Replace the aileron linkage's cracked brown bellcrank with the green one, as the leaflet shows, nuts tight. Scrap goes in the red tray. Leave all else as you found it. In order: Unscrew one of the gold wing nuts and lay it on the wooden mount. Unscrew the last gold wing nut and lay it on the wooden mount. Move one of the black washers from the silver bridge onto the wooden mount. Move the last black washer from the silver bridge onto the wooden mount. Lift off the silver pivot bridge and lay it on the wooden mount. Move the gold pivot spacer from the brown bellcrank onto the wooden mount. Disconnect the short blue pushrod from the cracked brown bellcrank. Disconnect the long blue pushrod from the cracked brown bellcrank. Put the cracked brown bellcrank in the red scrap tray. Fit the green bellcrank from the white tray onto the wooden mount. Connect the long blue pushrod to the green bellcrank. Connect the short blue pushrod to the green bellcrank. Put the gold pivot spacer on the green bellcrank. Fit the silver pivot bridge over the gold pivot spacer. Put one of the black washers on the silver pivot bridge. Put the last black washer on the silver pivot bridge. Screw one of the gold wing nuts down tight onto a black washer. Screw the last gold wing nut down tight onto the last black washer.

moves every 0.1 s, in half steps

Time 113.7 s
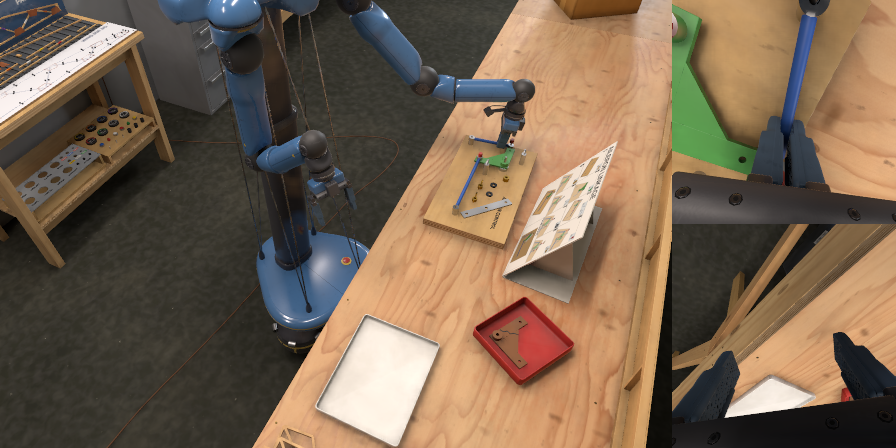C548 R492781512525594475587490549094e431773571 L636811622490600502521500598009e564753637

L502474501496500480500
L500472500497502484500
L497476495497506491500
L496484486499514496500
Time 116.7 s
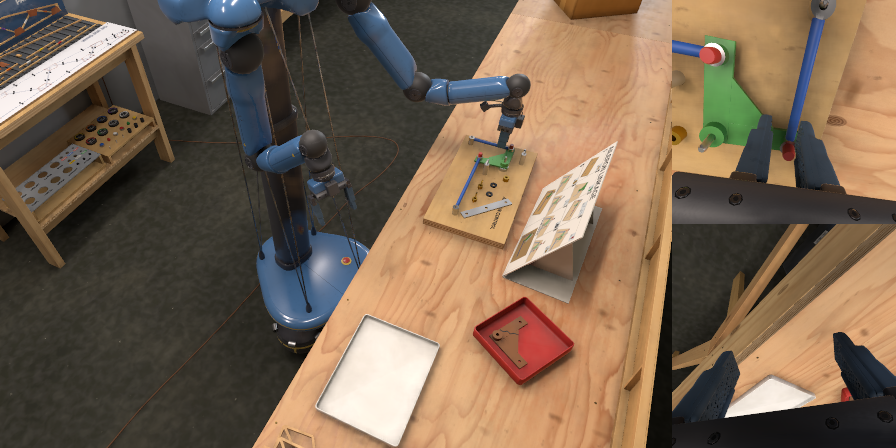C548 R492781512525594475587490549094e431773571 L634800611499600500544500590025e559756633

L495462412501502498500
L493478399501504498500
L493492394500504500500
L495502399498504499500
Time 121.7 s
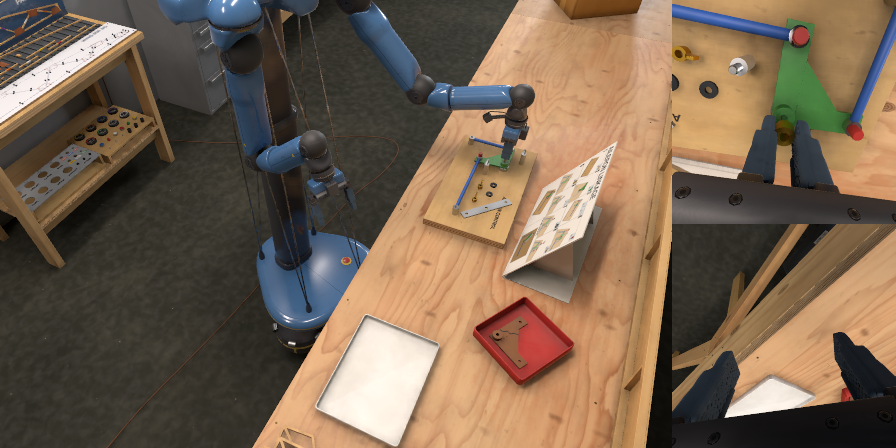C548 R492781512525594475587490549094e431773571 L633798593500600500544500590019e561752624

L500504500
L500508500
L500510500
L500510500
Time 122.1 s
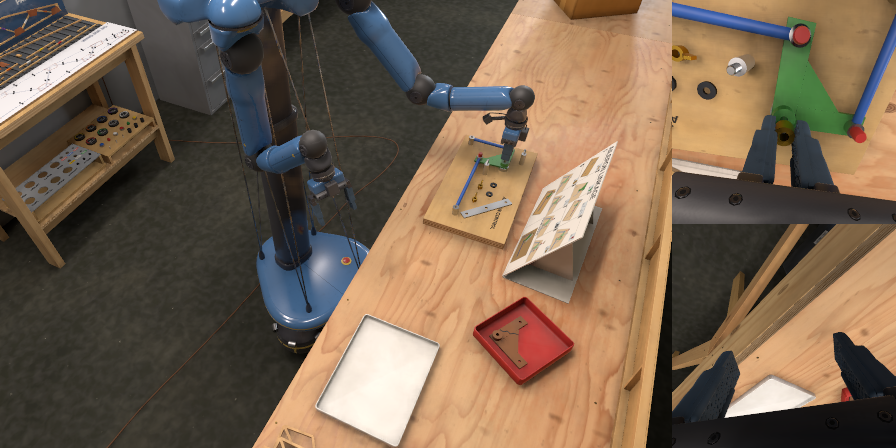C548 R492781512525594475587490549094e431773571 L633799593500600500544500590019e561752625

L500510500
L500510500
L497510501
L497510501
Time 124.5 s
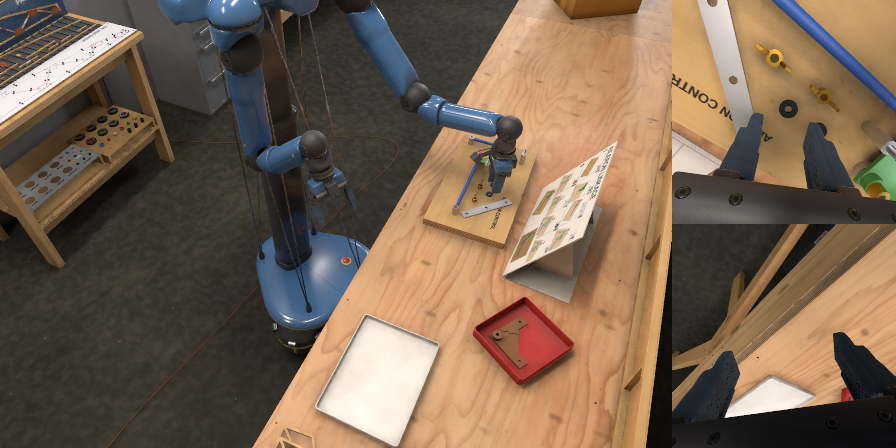C548 R492781512525594475587490549094e431773571 L616804558500600500495500600042e555750610

L459522419498460499500
L467516434498456499500
L478510457500466500500
L493504483500484500500
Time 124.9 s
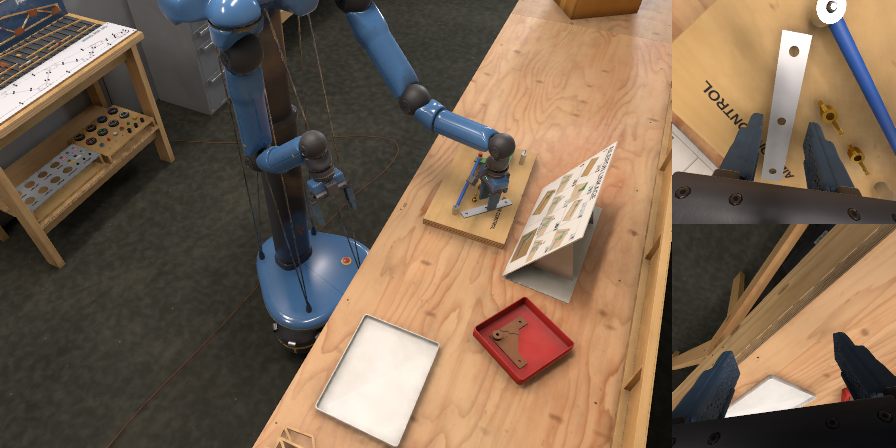C548 R492781512525594475587490549094e431773571 L610807546500600501469499595042e553746602

L501500498
hold
hold
L499512502
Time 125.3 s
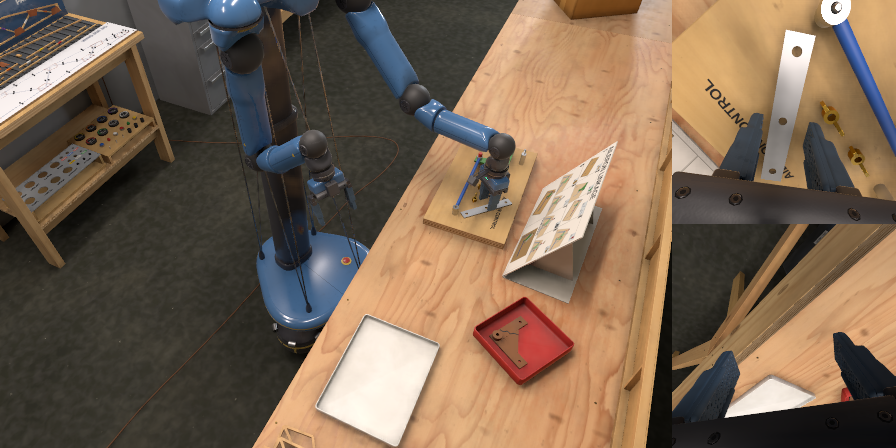C548 R492781512525594475587490549094e431773571 L610808546500600500468500595042e553746602

L498530499
L498530499
L501516498
hold
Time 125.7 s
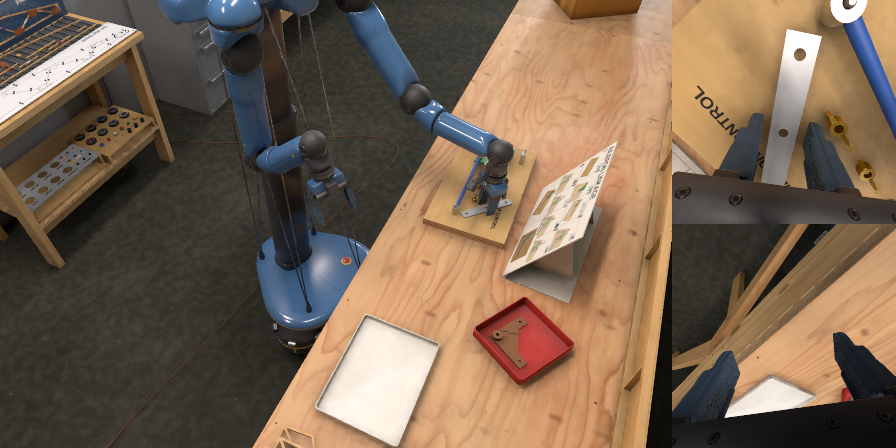C548 R492781512525594475587490549094e431773571 L610813546500600500468500595041e553746602

hold
L499500502500500500460
L499500502500500500460
L500500500500500500460
hold
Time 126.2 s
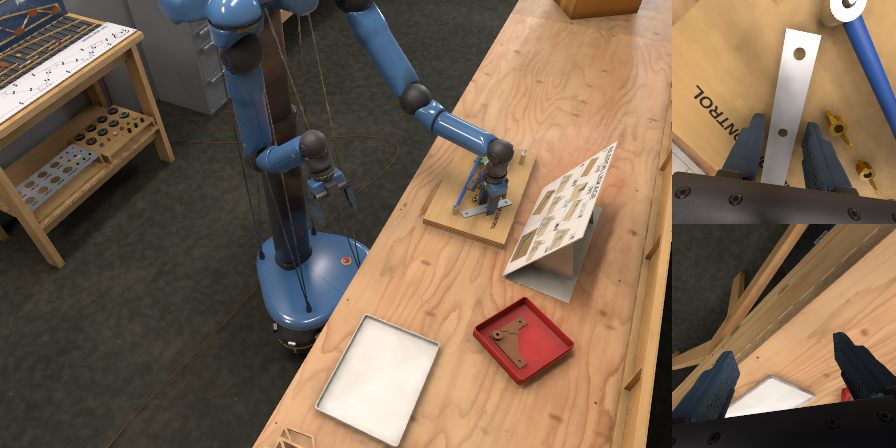C548 R492781512525594475587490549094e431773571 L610813546500600500468500595039e553746602

L500500500500500500461
hold
hold
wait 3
L499482502
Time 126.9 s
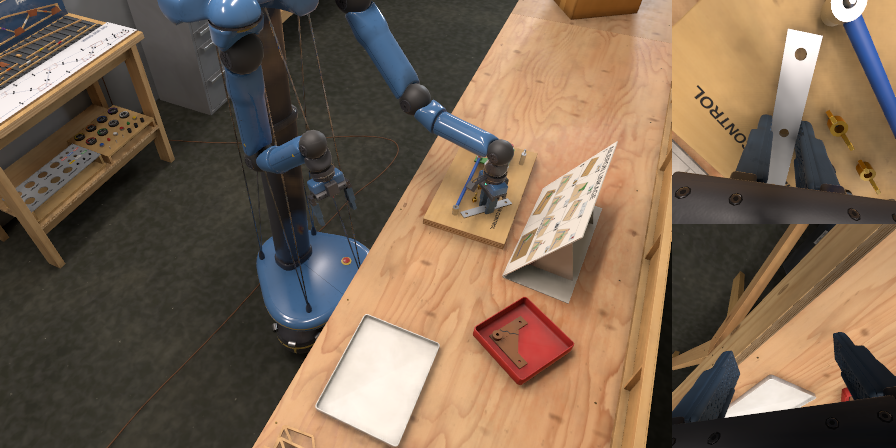C548 R492781512525594475587490549094e431773571 L610812546500600500468500595025e553746602

L499464502
L500458500
L501460504
L512464527
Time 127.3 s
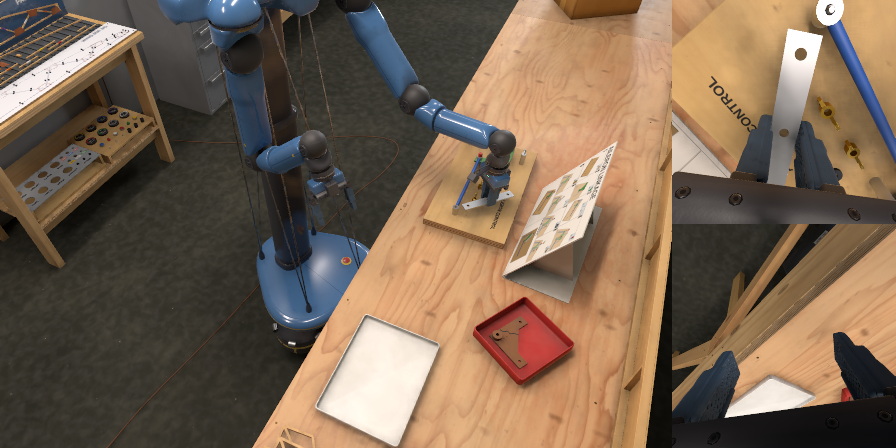C548 R492781512525594475587490549094e431773571 L610803547500600500468500595025e553747603

L526468555500502500500
L536474571
L539480580500498500500
L540482583
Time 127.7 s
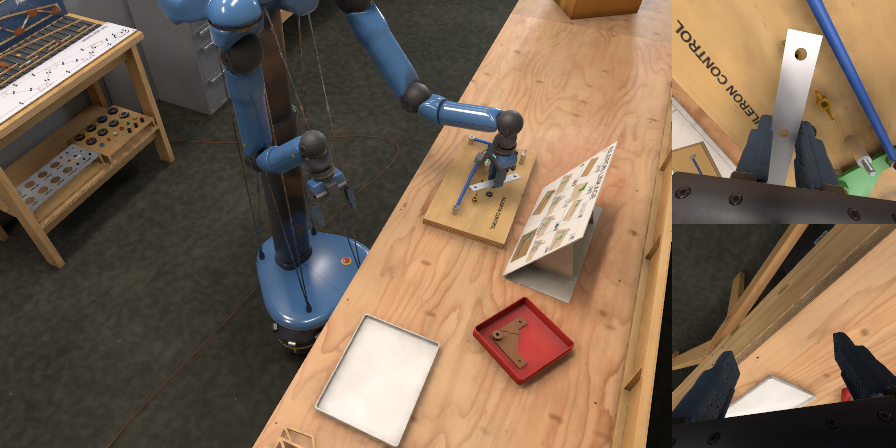C548 R492781512525594475587490549094e431773571 L618798563500600499468501595025e555750610

L539482580502498501500
L537482580502498501500
L537482580500496500500
L537484580
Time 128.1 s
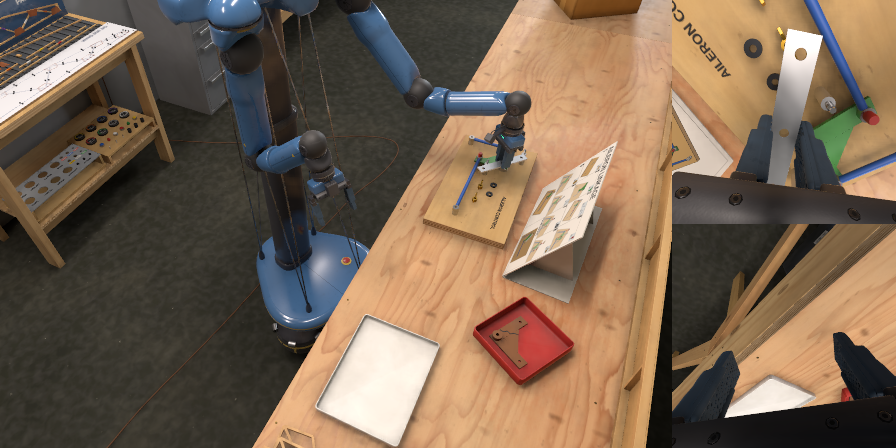C548 R492781512525594475587489549094e431773571 L627794581500600499466501594025e558752618

L536490575
L529504560500502500500
L520514540500504500500
L510512520503504499500
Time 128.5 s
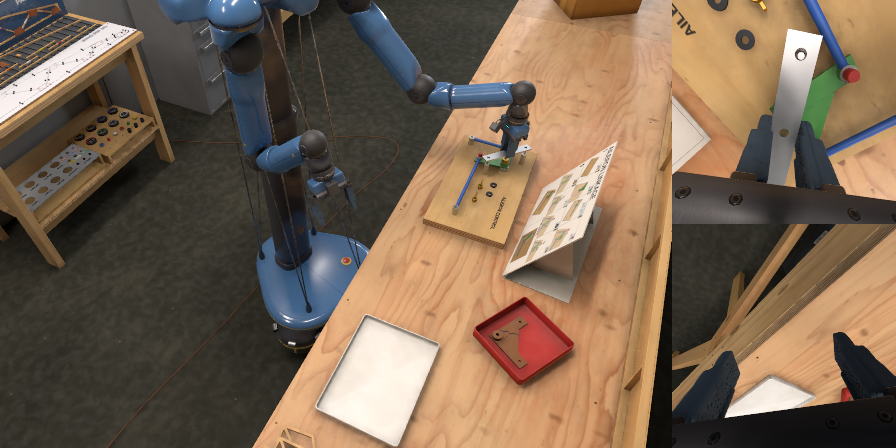C548 R492781512525594475587490549094e431773571 L633796593500600499468501595025e561752624

hold
hold
hold
hold
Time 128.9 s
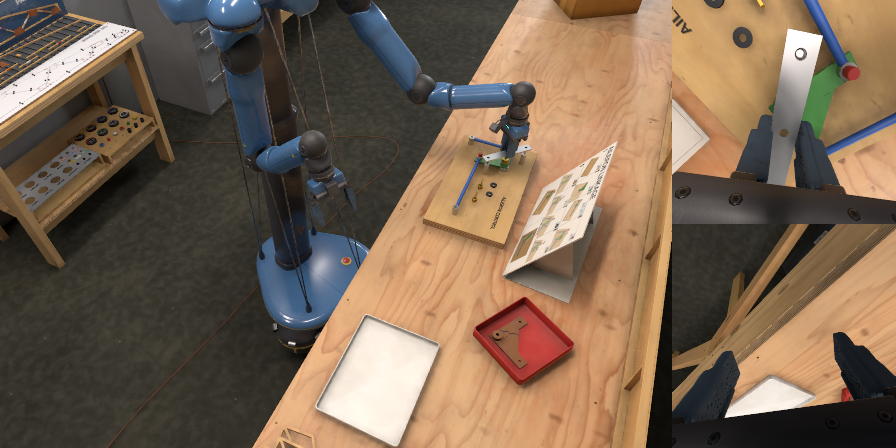C548 R492781512525594475587490549094e431773571 L633796593500600500468500595025e561752624

hold
L499500502
L499502502
L500504500
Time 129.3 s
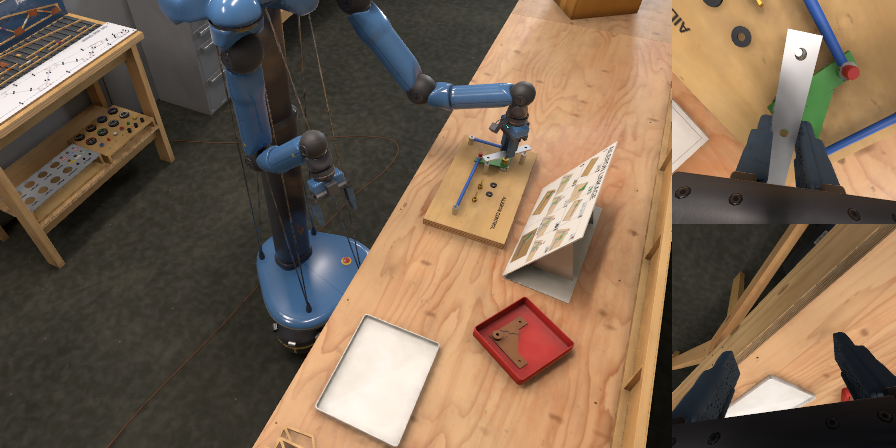C548 R492781512525594475587490549094e431773571 L633796593500600500468500595025e561752624

L498508499
L498510499
L500510500
L500510500
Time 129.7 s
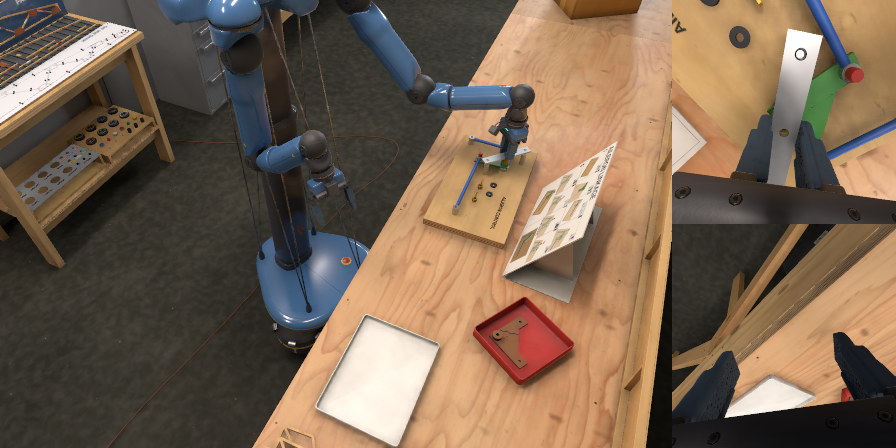C548 R492781512525594475587490549094e431773571 L633799593500600500468500595025e561752624

L499510502
L499510502
L500510500
L500510500
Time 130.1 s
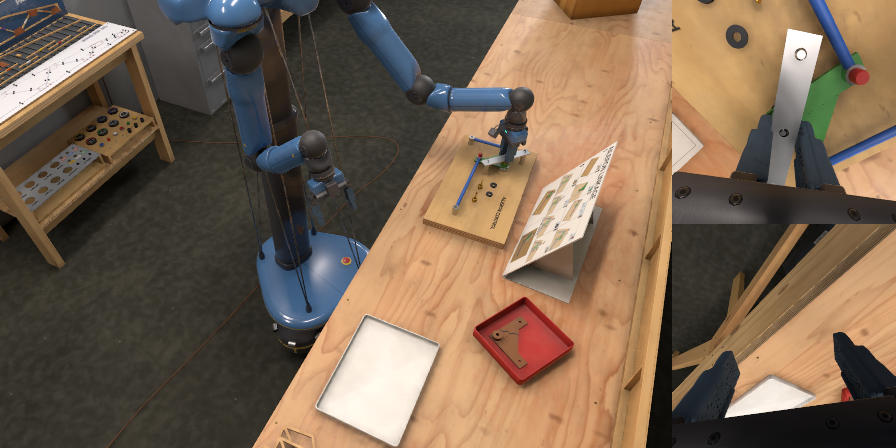C548 R492781512525594475587490549094e431773571 L633801593500600500468500595025e560752625

hold
hold
hold
L498500499500500500513
hold
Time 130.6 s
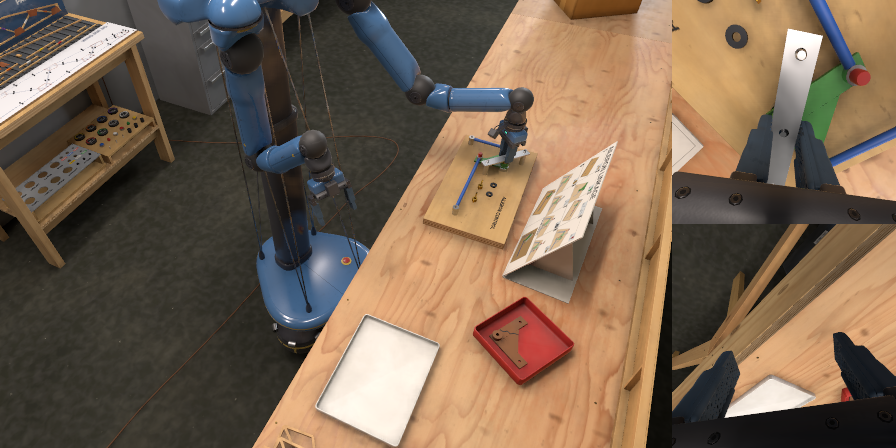C548 R492781512525594475587490549094e431773571 L633801593500600500468500595025e560752625

hold
L499500502
hold
L500500500
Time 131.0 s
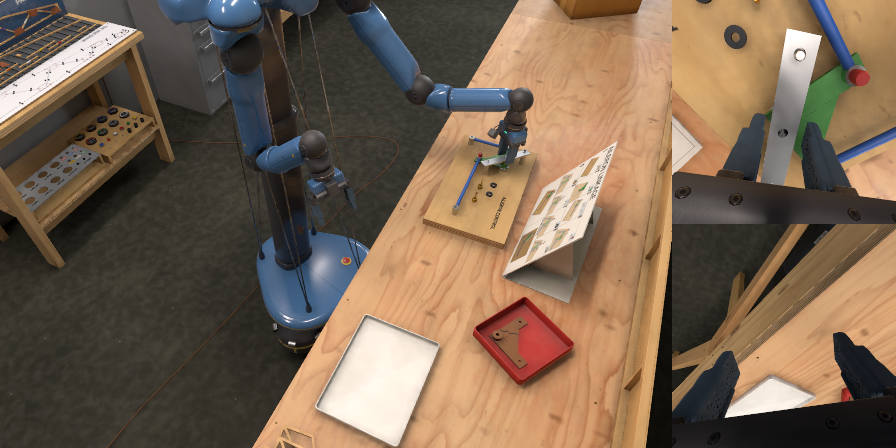C548 R492781512525594475587490549094e431773571 L633802593500600500468500595038e560753625

L500496500
L500484500
L494476487500508500500
L478476457500528500497
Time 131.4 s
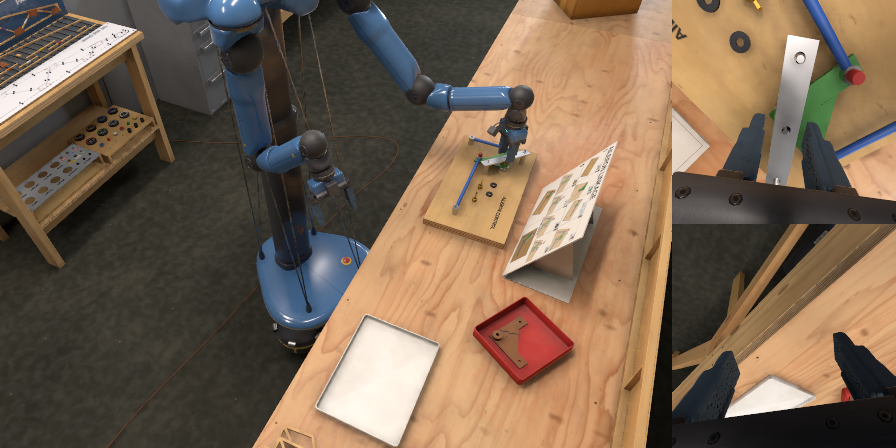C548 R492781512525594475587490549094e431773571 L632798591500600500473500596038e560752624

L462482431499546502500
L453492417500554500500
L452508415500554500500
L455536420500552500500
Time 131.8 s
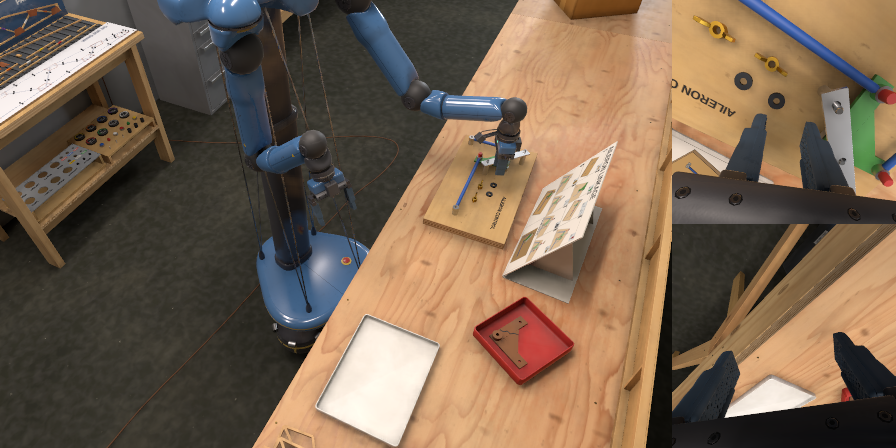C548 R492781512525594475587490549094e431773571 L622798573500600500514500599035e556752617

L462550431499550502500
L469546448499546502500
L480530464498538499500
L489514482498520499500
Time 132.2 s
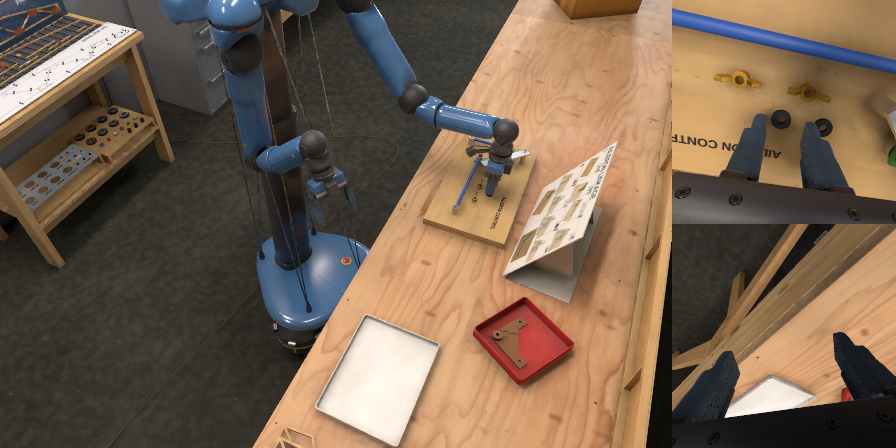C548 R492781512525594475587490549094e431773571 L616807563500600500543500590035e553752612

hold
hold
hold
L499520502
L499536502
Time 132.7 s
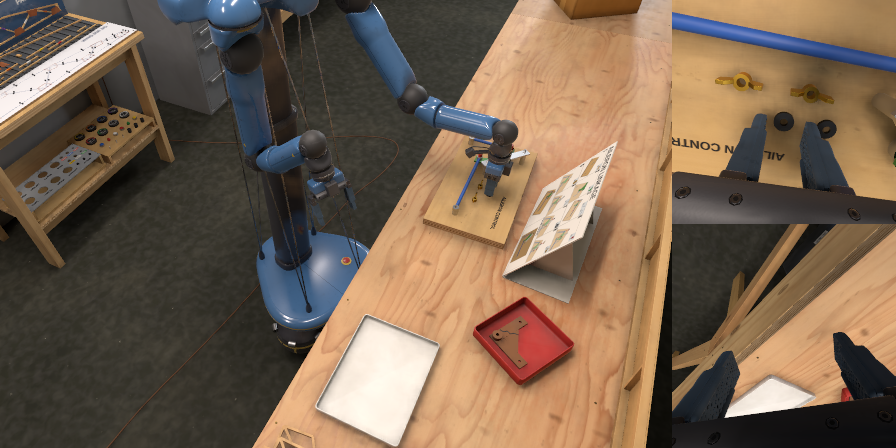C548 R492781512525594475587490549094e431773571 L615809562500600500544500590035e553752612

L500526500
L500510500
L500502500
hold
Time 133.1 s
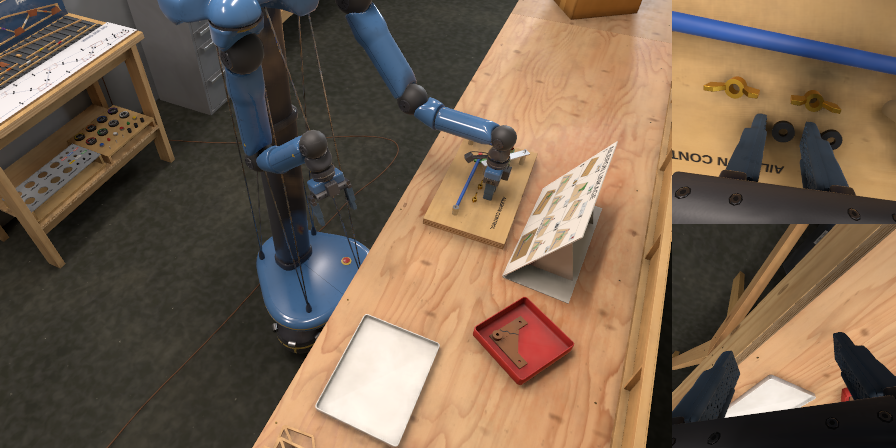C548 R492781512525594475587490549094e431773571 L615813562500600500544500590035e553752612

L500500500500500500480
hold
hold
hold
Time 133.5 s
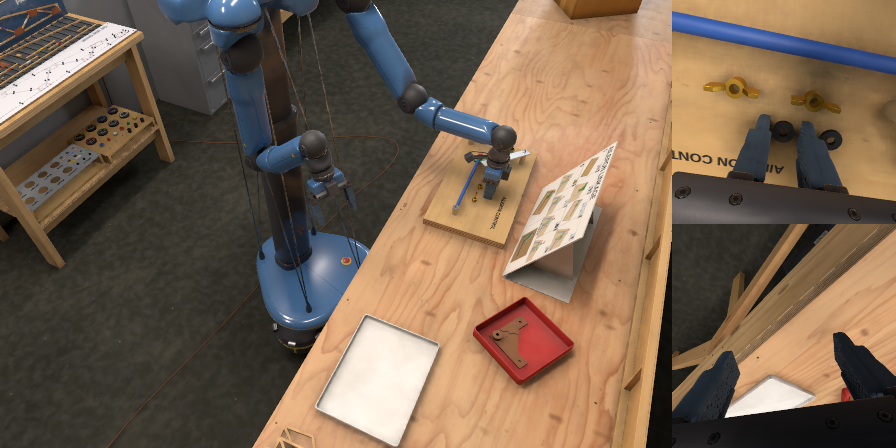C548 R492781512525594475587490549094e431773571 L615813562500600500544500590021e553752612

hold
hold
L500500500500500500493
L500500500500500500504
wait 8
L501500498
hold
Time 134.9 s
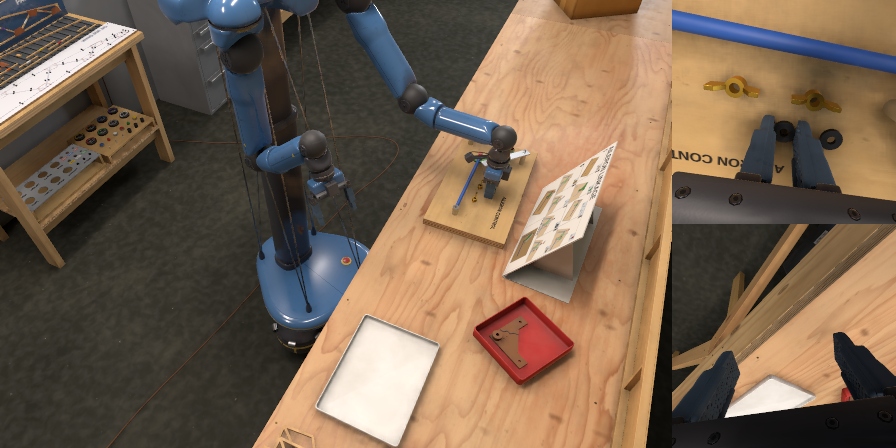C548 R492781512525594475587490549094e431773571 L616813562500600500544500590021e553752612

hold
hold
L498494499
L499486504
L501466521
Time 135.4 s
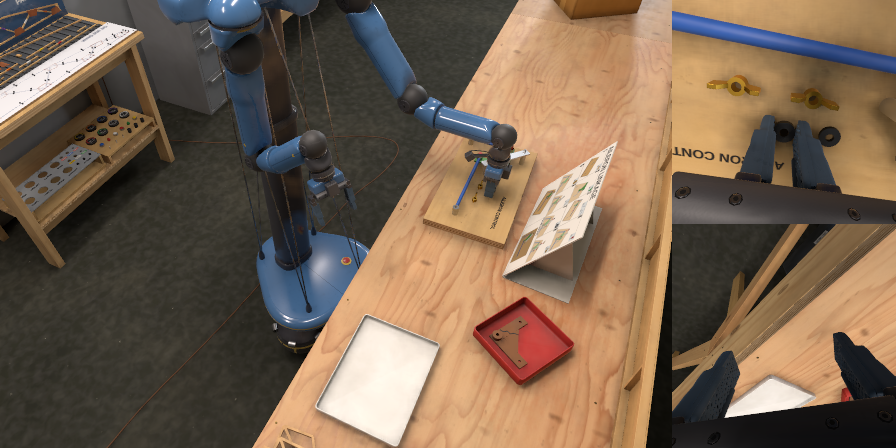C548 R492781512525594475587490549094e431773571 L615811563500600500544500590021e553752612

L501444542
L501434555500502500500
L501434561
L503448568502498501500
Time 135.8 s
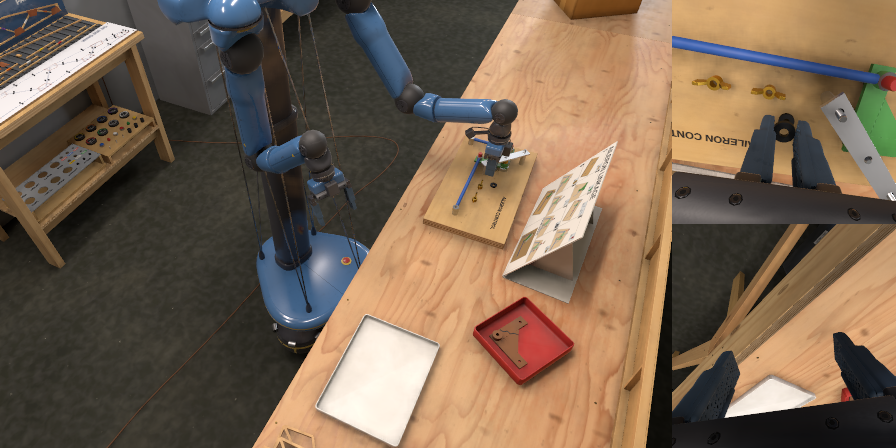C548 R492781512525594475587490549094e431773571 L616796575501600499545500589021e551756618

L502468572502496501500
L503492560
L502512545
L501512523500502500500
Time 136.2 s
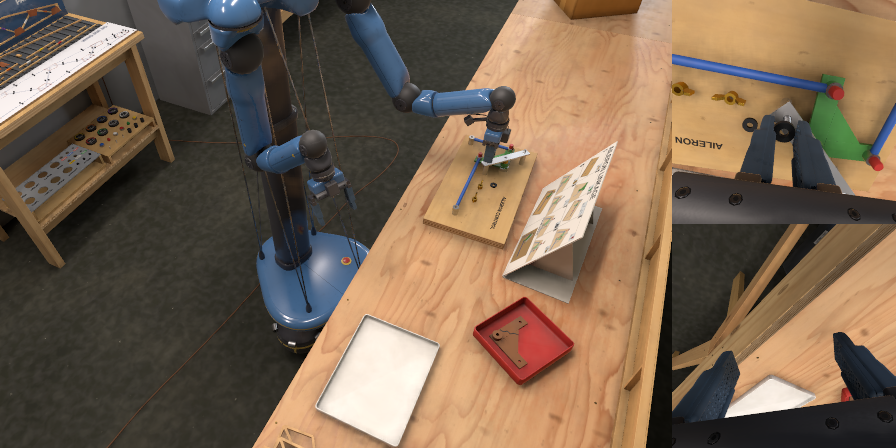C548 R492781512525594475587490549094e431773571 L617796587500600500544500590021e550759624

hold
L500500500
hold
hold
L498500499
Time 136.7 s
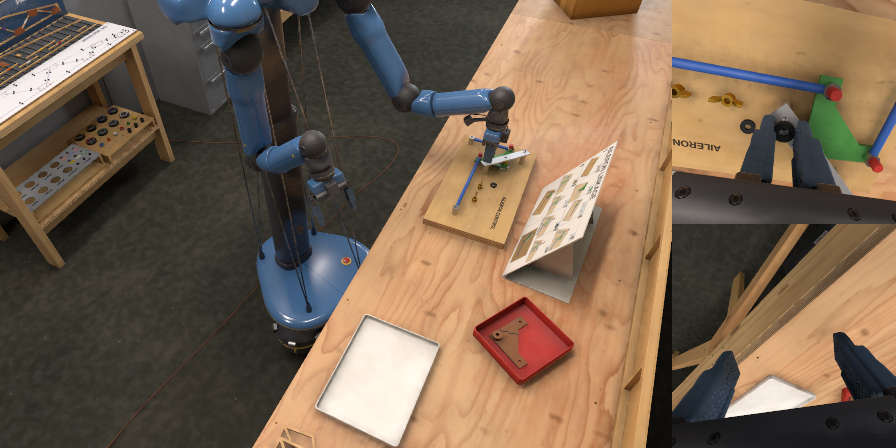C548 R492781512525594475587490549094e431773571 L617796587500600500544500590021e549760624

L497502501
L499506502
L500510500
L498510499
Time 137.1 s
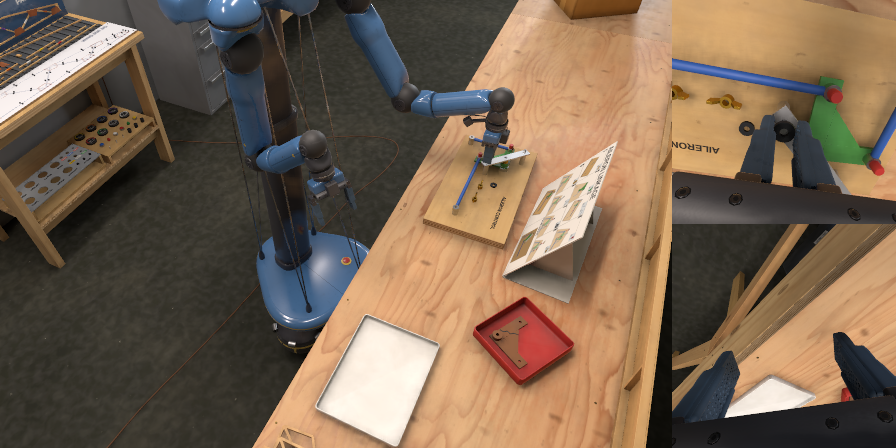C548 R492781512525594475587490549094e431773571 L616797587500600500544500590021e549760625

L500510500
L500510500
L500510500
L500508500
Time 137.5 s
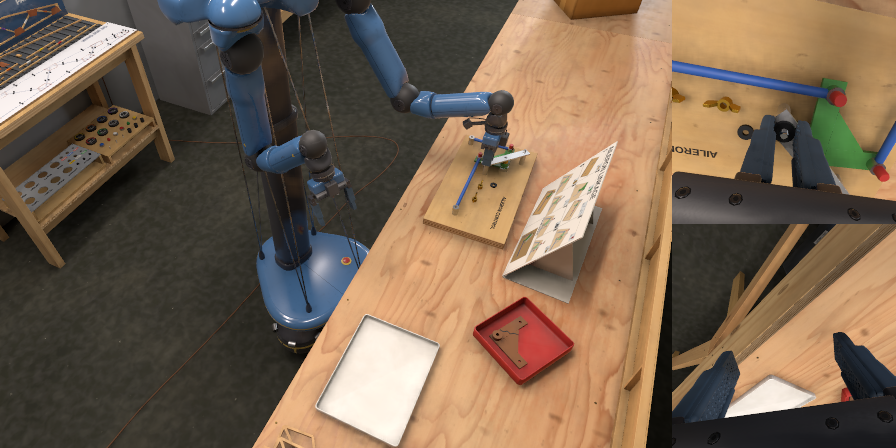C548 R492781512525594475587490549094e431773571 L616800587500600500544500590021e548760625

hold
hold
hold
L498500499500500500513
hold
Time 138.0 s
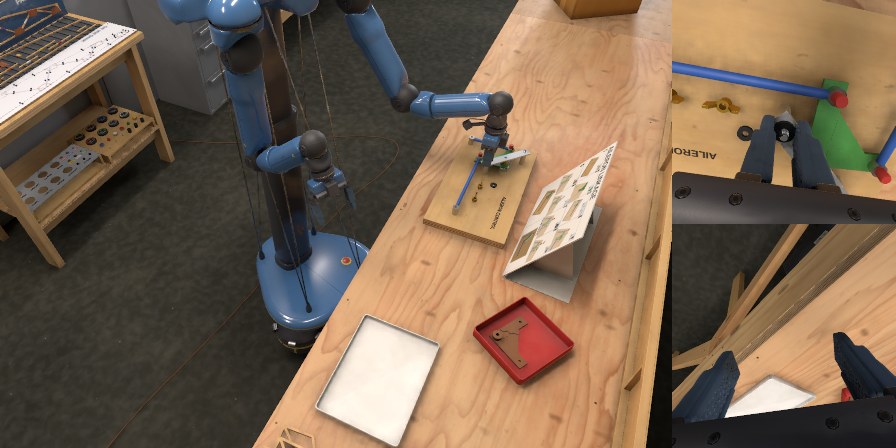C548 R492781512525594475587490549094e431773571 L616800587500600500544500590021e548760625

L499500502
hold
L500500500
hold
